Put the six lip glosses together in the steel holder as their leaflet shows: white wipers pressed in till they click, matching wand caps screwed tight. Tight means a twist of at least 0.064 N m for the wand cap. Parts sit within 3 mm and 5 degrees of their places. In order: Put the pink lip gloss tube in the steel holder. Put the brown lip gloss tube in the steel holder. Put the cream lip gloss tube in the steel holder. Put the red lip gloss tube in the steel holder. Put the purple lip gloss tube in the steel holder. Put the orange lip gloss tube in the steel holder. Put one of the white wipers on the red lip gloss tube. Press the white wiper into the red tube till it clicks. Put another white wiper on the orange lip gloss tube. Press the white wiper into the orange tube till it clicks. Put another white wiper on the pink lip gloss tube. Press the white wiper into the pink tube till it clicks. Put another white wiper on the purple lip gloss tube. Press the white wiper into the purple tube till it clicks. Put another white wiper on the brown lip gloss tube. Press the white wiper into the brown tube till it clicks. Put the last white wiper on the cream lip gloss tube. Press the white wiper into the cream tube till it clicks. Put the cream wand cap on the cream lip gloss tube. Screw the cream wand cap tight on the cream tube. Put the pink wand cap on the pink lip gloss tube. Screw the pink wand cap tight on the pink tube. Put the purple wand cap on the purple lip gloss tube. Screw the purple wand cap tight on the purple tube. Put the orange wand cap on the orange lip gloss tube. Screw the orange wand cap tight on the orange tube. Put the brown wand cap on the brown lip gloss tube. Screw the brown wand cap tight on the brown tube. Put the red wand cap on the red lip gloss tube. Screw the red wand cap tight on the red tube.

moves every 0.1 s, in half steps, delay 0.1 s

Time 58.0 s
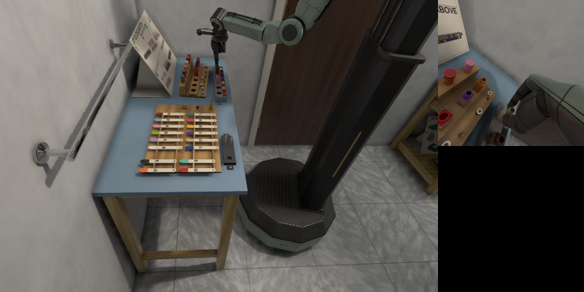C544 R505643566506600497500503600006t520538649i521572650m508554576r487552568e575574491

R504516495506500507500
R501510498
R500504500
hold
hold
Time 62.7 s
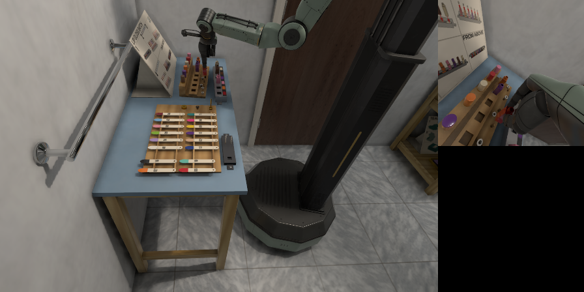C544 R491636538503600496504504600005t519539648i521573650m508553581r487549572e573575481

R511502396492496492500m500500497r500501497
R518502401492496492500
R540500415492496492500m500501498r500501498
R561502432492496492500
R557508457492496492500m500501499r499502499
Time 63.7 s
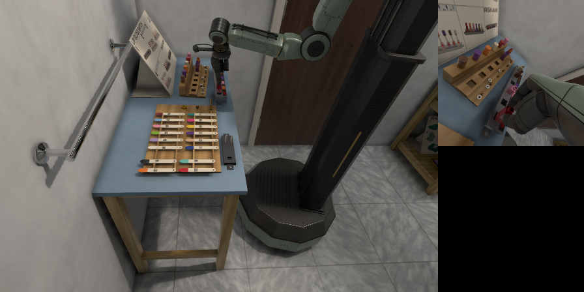C544 R508638505514598487500513599005t520539648i521573650m508554576r486552567e590579472

R502506501500498500500
R503510499503498499500
R501508498
R497506501
R495502507
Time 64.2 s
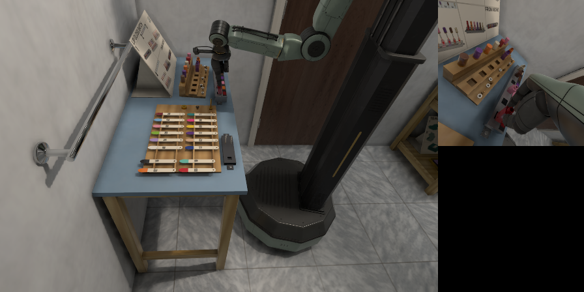C544 R508639505515598489499512599005t520539648i521573650m508554576r486552567e590579472

R492500508
R497504503503500503500
R503506497506500507500
R511512489512500514500
R517516485516500520500
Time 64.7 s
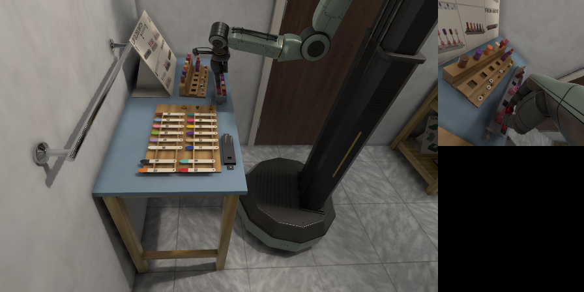C544 R507640506513599491499510600005t520539648i521573650m508554576r486552567e590579472

R514520488515498517500
R509520493511500511500
R504516495504500506500
R501510498
R500506500
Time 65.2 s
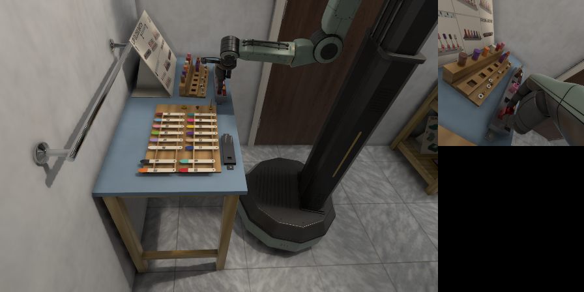C544 R509645503500600501498499600005t520539648i521573650m508554576r486552567e600580471

hold
hold
R500500500500498500500t501509497i501491497
Rt500503499i500497499
Rt500499500i500501500
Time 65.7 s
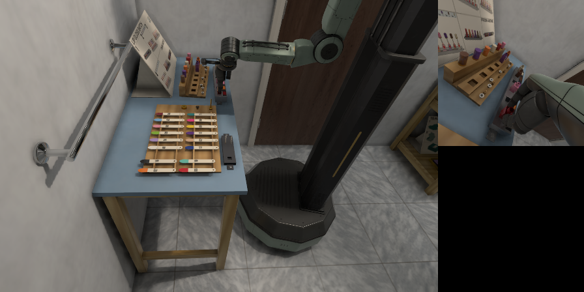C544 R509646503500600501497499600006t520539648i521573650m508554576r486552567e600580471

R500498500500502500500
R500496500t500499500i500501500
R500492500
R499474502t500498500i500502500
R496458509
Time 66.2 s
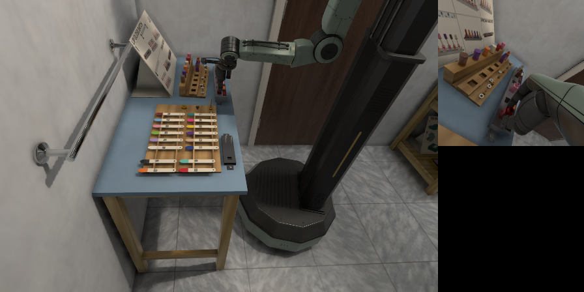C544 R509645503500600501498499600009t519537648i521575650m508554576r486552567e600580471

R481462540500502500500t500499500m500500502r500499503
R464474571500504500500m500501505r500499506
R452488588500504500500i499501500m500499505r500499506
R449498596501504498500m500498509r501499506
R450502598501504498500m500499507r501499505
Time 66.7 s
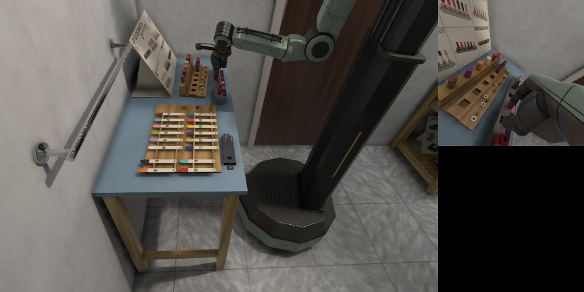C544 R502637517500600500500500600011t519535648i521577650m508554580r486551573e592579473

R448502598500504500500m500501504r501498505
R449502596501504503500m500500503
R449502596501504503500m500500502r500499502
R449502596502504501500
R453500593502504501500m500500502
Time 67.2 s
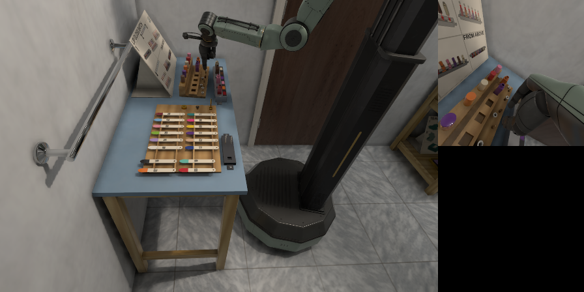C544 R488638544500600499504501600011t519535648i520578650m508552588r487548579e571574483

R462500575502504501500
R471500553
R485500526
R497498507
hold
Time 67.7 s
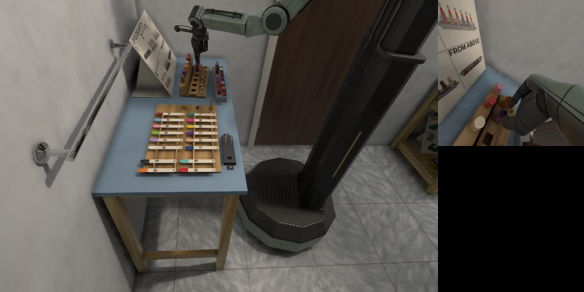C544 R479638561501600499506501600011t519535648i520578650m508552590r487548580e557566494

R500500500
R500504500
R498518499
R498532499
R500532500
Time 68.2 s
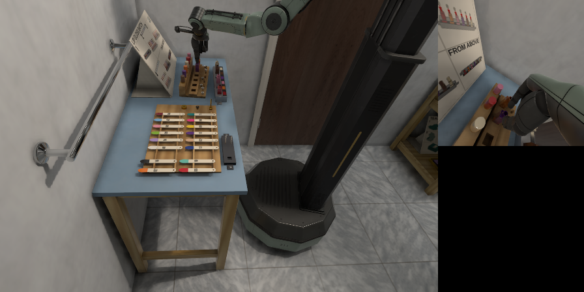C544 R479640562500600500506500600011t519535648i520578650m508552590r487548580e557566494

R500526500
R500514500
hold
hold
R500502500t500501500i500498500
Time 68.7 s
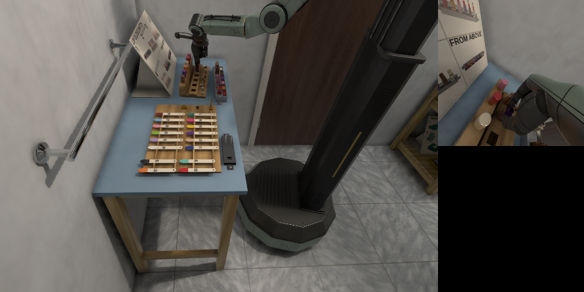C544 R479645562500600500506500600011t519535648i520578650m508552590r487548580e556565494

Rt500504500i501494500
hold
R500500500500498500500t500504500i501494500
R500500500t500502500i500496499m500500499
R500496500500502500500t501507498i501492497m500500497r500500498
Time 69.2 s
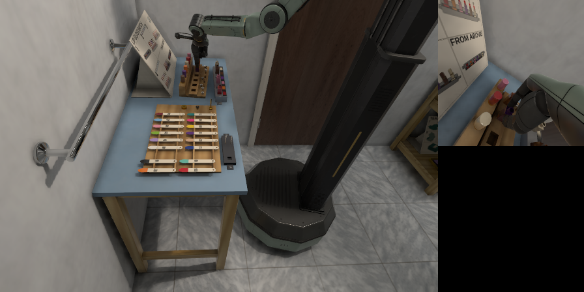C544 R479646562500600500505500600006t519537649i521573651m508552590r487548580e556565494

R500478500t502512496i502488495m500499496r500500496
R504458500t502513496m500500496
R533456494496498498500t501513496i502488496m500500496r500500496
R560464482493498495500i502488497m500500496r500500497
R562480455492496492500m500500496r500500497
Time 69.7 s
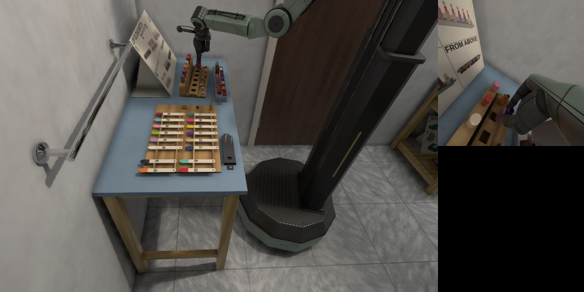C544 R484638561501600498506502600005t519538648i521572650m508553584r487548575e560567493

R554496427491494490500m500500496r500501497
R557502422490494487500
R562504435488494486500t502512497i502487496m500500496r500501497
R557510461489494489500
R545514486491496490500m500501497r500501497
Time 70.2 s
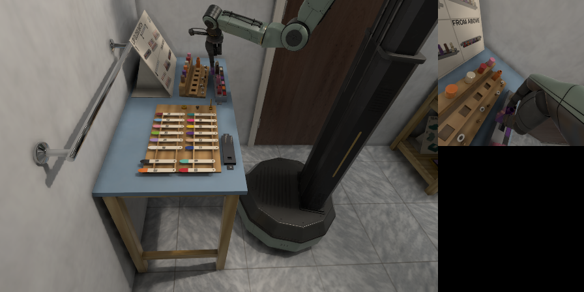C544 R501636543510599491501509600005t519539648i522572650m508553578r487550570e576575483

R525510497494498493500
R507504499
Rm500501499r499501499
hold
hold
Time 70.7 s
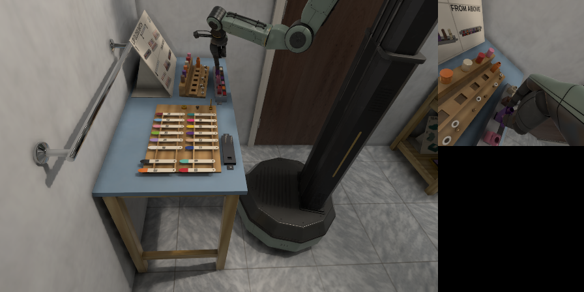C544 R505638542514598488500512599005t519539648i522572650m508554576r486551568e579576482

R502504501501500498500
R500510500503500497500
R498510499
hold
R496500505
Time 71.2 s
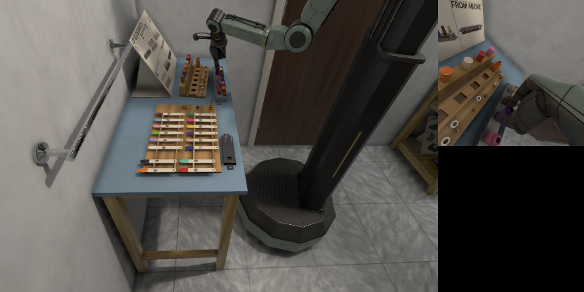C544 R505640542515598489500511599006t519539648i522572650m508554576r486551567e579576482

R492500508
R497504503503500503500
R503508497506500507500
R511512489512500514500
R516516487516500518500
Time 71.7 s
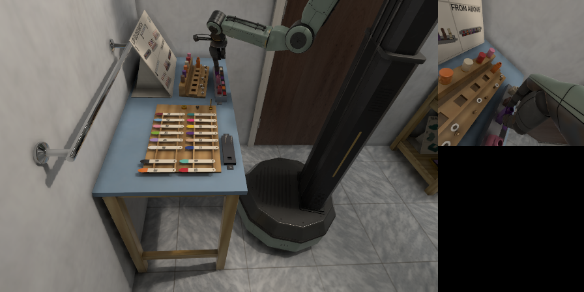C544 R505641543512599492500508600006t519539648i522572650m508554576r486551567e580576482

R515520489513500516500
R509520493510500513500
R504516495
R501512498
Rt503512497
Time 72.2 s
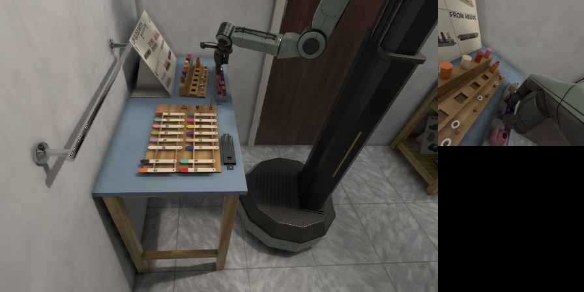C544 R507646541501600502499498600006t519539648i522572650m508554576r486551567e590579476

hold
hold
R500500500500498500500t502509498i501491497
Rt500503499i500497499
Rt499500500i500501500
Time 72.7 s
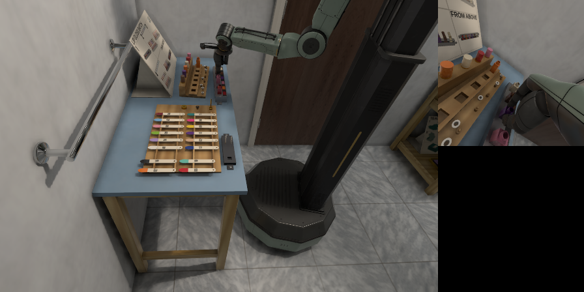C544 R507646541501600501498499600006t520538648i522572650m508554576r486551567e590579476

R500498500500502500500t500499500
R500496500i500501500
R500492500t500499500
R500478500t500498500i500502500
R497466503t500497500
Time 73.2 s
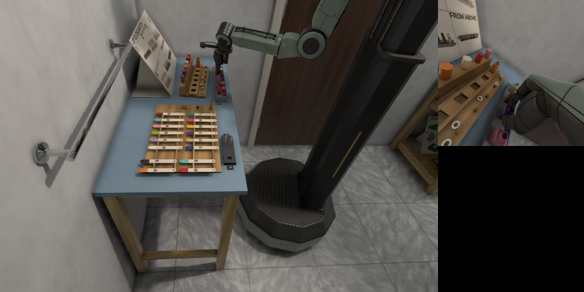C544 R507644541501600501499499600009t520536649i521575651m508554576r486551567e590579476

R482462523500502500500t500498500i500503500m500499502r500499502
R464468545500504500500t500500499i499502500m500501505r500498506
R448484563498504499500t500501500m500498509r501497508
R440498570498504499500m500499508r501498508
R439502572499504502500m499500505r500499506
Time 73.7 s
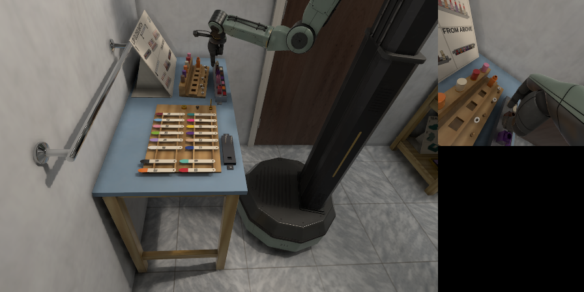C544 R498637552501600501502499600011t520535648i521578651m508553583r486548574e581576482

R442504571499504502500m499500503r500500504
R443502569500504500500m500500503
R444502566502504501500
R457502551501504503500m500500502
R472502536m500500502
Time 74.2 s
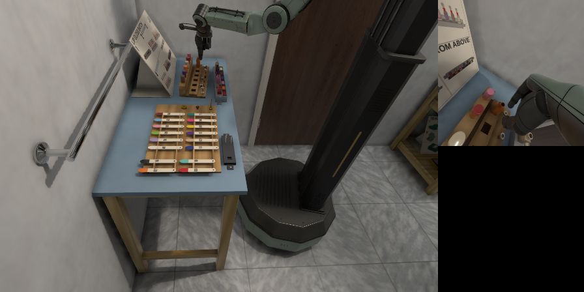C544 R482638571501600500506500600011t520535649i521578651m508553588r487548579e559566496

R486500518
hold
hold
hold
R498518499
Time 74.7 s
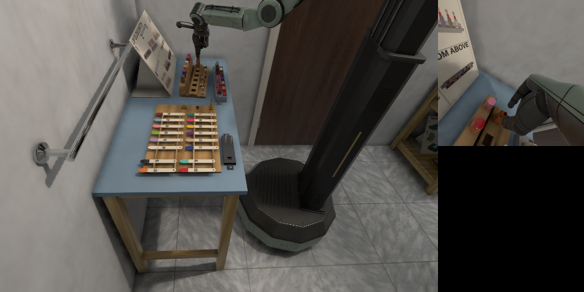C544 R479638574500600500506500600011t520535649i521578651m508553589r487548579e554562501

R498534499
R500534500
R500524500
R501512498
R501504498
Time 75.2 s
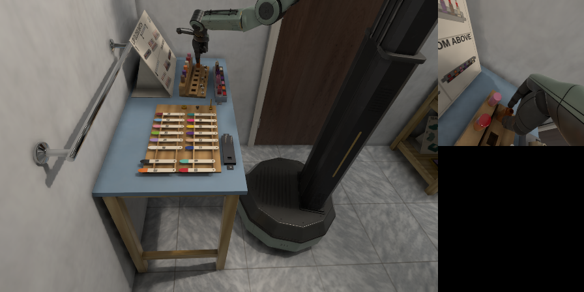C544 R479645574500600500506500600011t520535649i521578651m508553590r487548579e551560502

hold
hold
Rt500501500i500497500
R500502500t500505500i501493500
R500502500500498500500
Rt500504500i501493500
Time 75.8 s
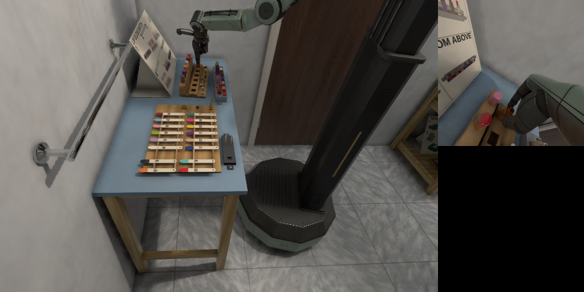C544 R479646574500600500506500600007t520537649i521574651m508553590r487548579e551560502

Rt500503499i500495498
R502498501500502500500t500508498i501491497m500500497r500501498
R500480500t501513496i502487495m500499496r500500496
R503462499
R522458488498500499500t501514496i502486496m500500496r500500497
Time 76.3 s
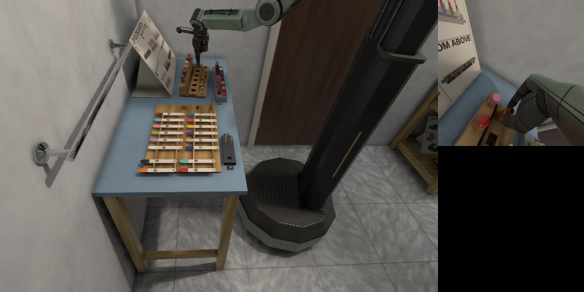C544 R479643574500600500506500600005t519538649i521572650m508552587r487549576e552560501

R544462477497498497500m500500496r500500497
R553476455495498496500m500500496r500500497
R553492431493498495500t502513496m500500496r500501497
R538500414494496493500m500500496r500501497
R517502403494496493500
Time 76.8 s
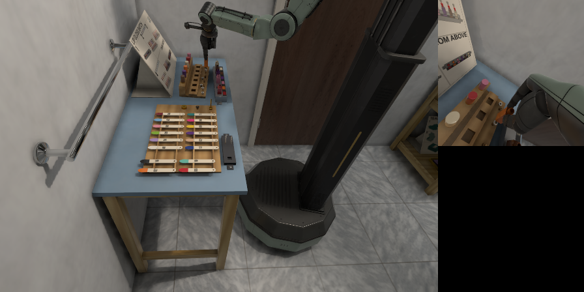C544 R491636562503600497505503600005t519538649i521572651m508552581r487549572e566570492

R506502396494496493500m500500497r500501497
R505502396494496493500
R506502396492496492500m500501498r500501498
R510502398492496492500
R530502408492496492500m500501499r500501499
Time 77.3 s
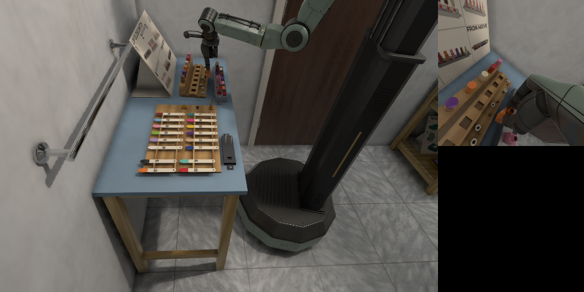C544 R494636533508599493501507600005t519538648i521572651m508553577r487551568e574575481

R551502424492496494500
R555506445493496495500
R545512469493496495500
R528510486495498496500
hold
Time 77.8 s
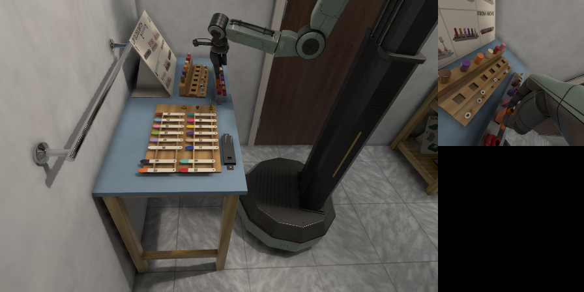C544 R507637518513598488498512599006t519538648i521572651m508554576r487551567e587578475

hold
hold
R500508500501504498500
R500512500503506497500
R500510500
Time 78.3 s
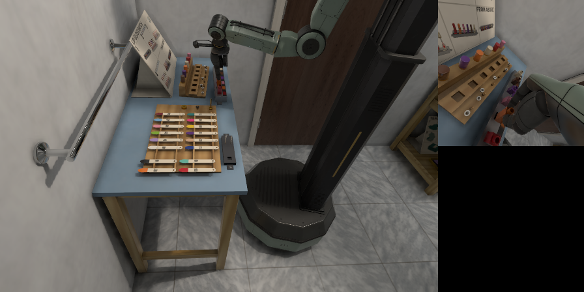C544 R507639517514598488500512599006t519538648i521572651m508554576r487551567e587578475

R497504501
R494502504
R493502506
R497504503503500503500
R503508497506500507500
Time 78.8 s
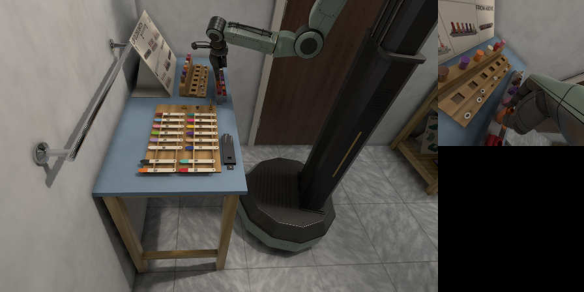C544 R506640518514598489501511599005t519538648i521572651m508554576r487551567e585578475

R510512491512500514500
R514514486516500520500
R516518487515500517500
R510520491511500511500
R504518495504500506500
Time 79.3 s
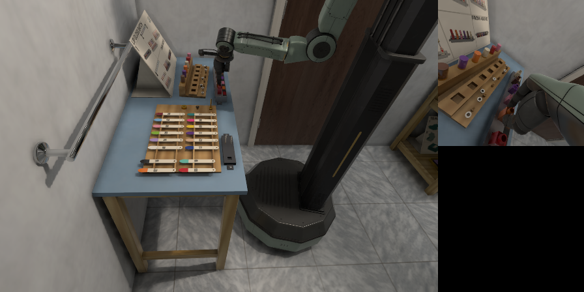C544 R508644516502600500500500600006t519538648i521572651m508554576r487551567e595579472

R501510498
R500504500
hold
hold
R500502500500498500500t501507499i501493498
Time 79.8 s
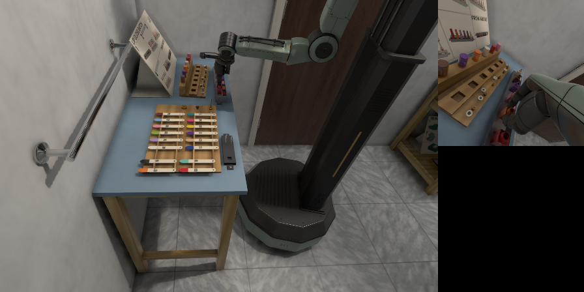C544 R508646516500600501500499600006t519538648i521572651m508554576r487551567e597579472

Rt499500500i500499500
Rt500499500i500501500
R500500500500502500500
R500498500t500499500i500501500
R500492500i500501500
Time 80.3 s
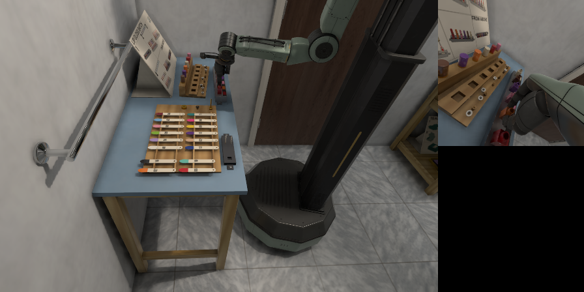C544 R508646516500600501500499600008t519536649i521574651m508554576r487551567e597579472

R500476500t500497500i499504500
R494462498500498500500
R477460488500486500500m500500502r500499503
R455468479500474500500t501500500i500501499m500500505r500499506
R445482477500468500500t500502500m500499505r500499506
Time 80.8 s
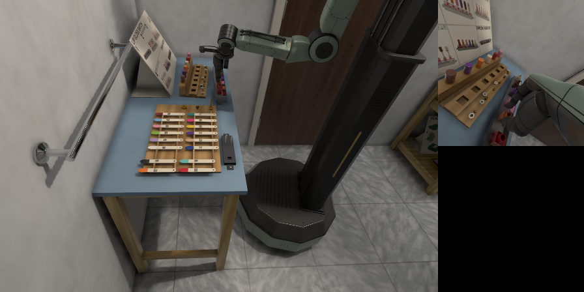C544 R505638514499600501492499600013t519533649i520578651m508554577r487551569e597579472

R443496476498466499500t500502500m499499509r500499507
R449506477498466499500t500501500r500499506
R458512480500466500500m500501504r500499505
R470520488499466502500m500500503r500499503
R482528492499466502500
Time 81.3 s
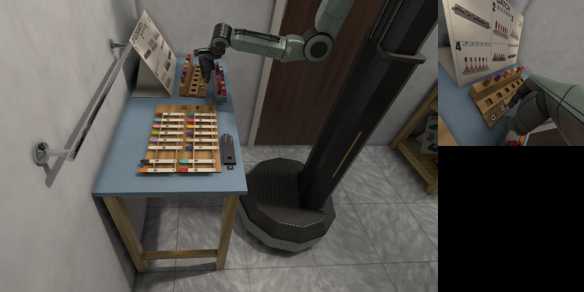C544 R491638508500600501461499592011t519535649i521578650m508553586r487549579e592579472

R491534496499466502500m500500502
R498538499499466502500m500500502
R502538501497470501500m500500501
R502534501497474501500
R502520501499484502500
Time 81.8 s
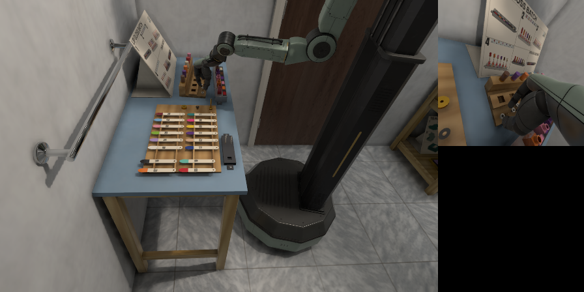C544 R489648507500600500434500575011t519535649i521578650m508552589r487548580e596579472

hold
hold
hold
hold
R500502500t500502500i500497500
R500506500t500504499i500497499r500500499
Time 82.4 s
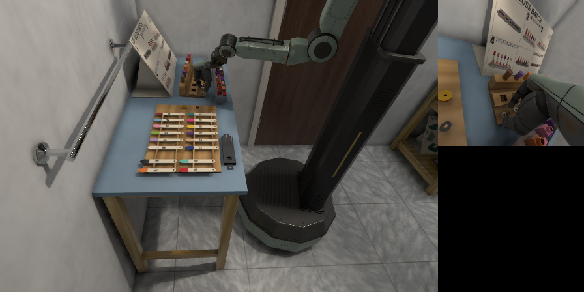C544 R489650507500600500431500572011t519535649i521578650m508552589r487548580e597579472

R499516502t500501500i500499500r499500500
R499524502t500501500i500499500r499500500
R500524500t501505499i501495499m500500498r500500499
R500518500t500499500i500501500m500500501r501500500
R500510500t500499500i500501500m500500501
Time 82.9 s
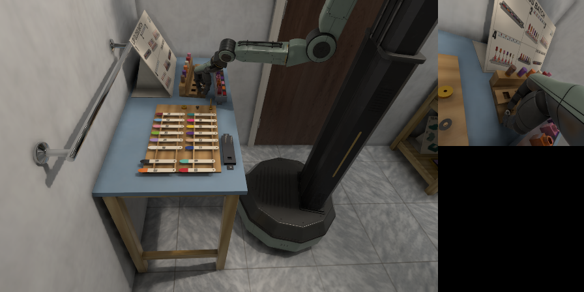C544 R489655507500600500431500572004t520540648i521573649m508552588r486548579e596579472

Ri499502501r500500501
hold
Rt500503500i500499500m500500499
R500500500501500498500t500501500i500499500m499500500
Rt500504500i500496500m499500500
Rt500499500i500499500m500500499r500500499
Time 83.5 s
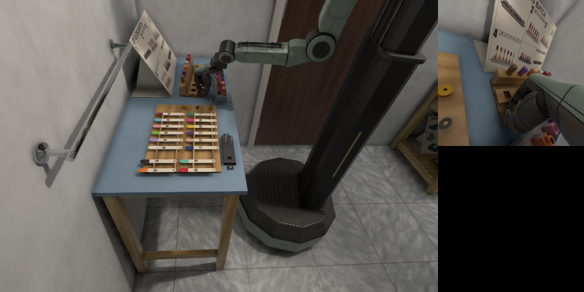C544 R489655507500600500431500572005t520539648i521574650m508552589r486548580e596579472

Rt500500501
Rt500501500i500499500m501500498r500500498
Rt500501500
Rm500500499
Rt500501500i500499500
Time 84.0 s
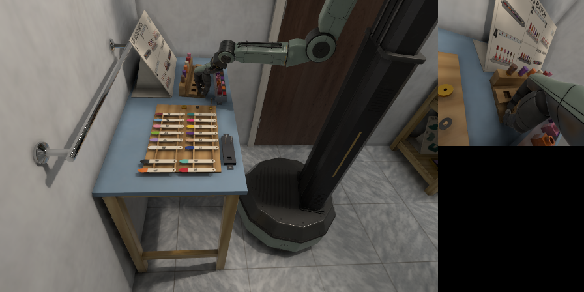C544 R489655507500600500431500572003t520540649i521572650m508552588r486548578e595579472

hold
hold
Rt500501500i500498500
hold
Rt500501500
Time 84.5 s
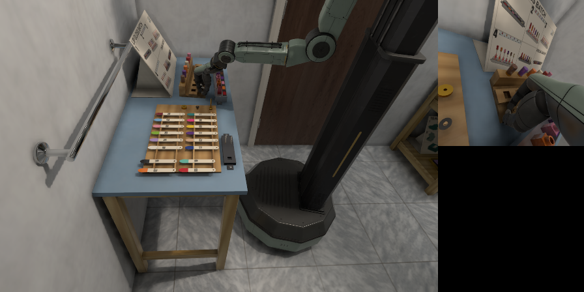C544 R489655507500600500431500572002t520541649i521572651m508552587r486548578e595579472

Rt500502499
hold
R500498500t500502500
R500478500i500498499
R500454500
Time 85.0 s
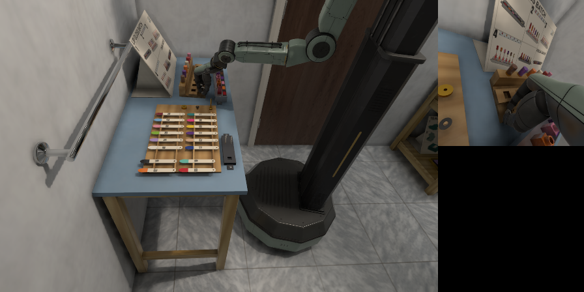C544 R489655507501600500431500572001t520542649i521572651m508552587r486548578e596579472

R503434499502496501500
R507424499501490503500
R521440496504472506500
R532462496507458509500
R535482495507456509500
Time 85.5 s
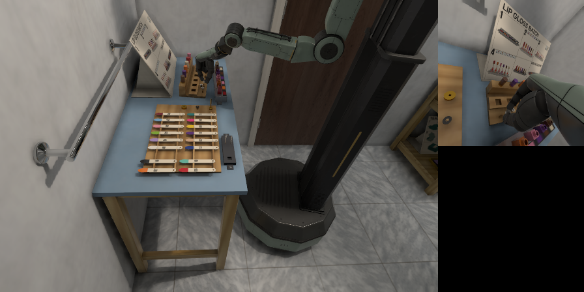C544 R492638507497600502421496561001t520542649i521571650m508552588r486548578e603580471

R531494493507458509500
R528500494504462510500
R525502497502466510500r500500501
R525502497502468510500
R525500497502470510500
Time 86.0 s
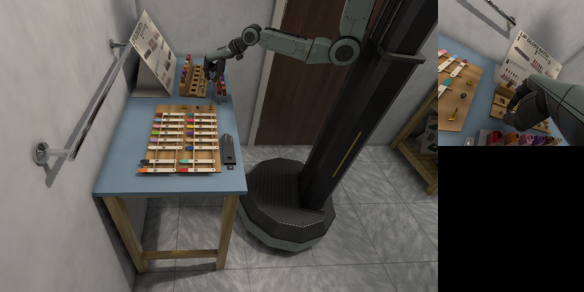C544 R500636506486599504405485528001t520542649i521571650m508552588r486548578e616579466

R522500498501470509500
R523502497501470507500
R523502497501468509500
R524502499499466508500
R524504499498462510500
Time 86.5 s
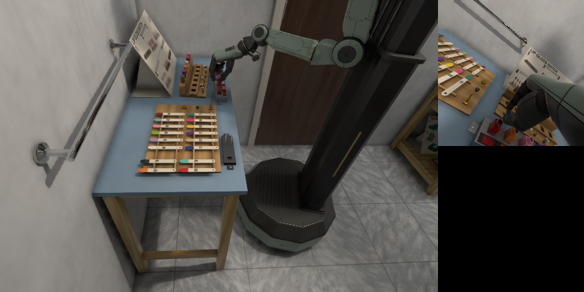C544 R506636505476597500403476498001t520542649i521571650m508552588r486548579e618578460

R522506498497458512500
R514508502497456512500
R507512503496458509500
R504508502498474506500
hold
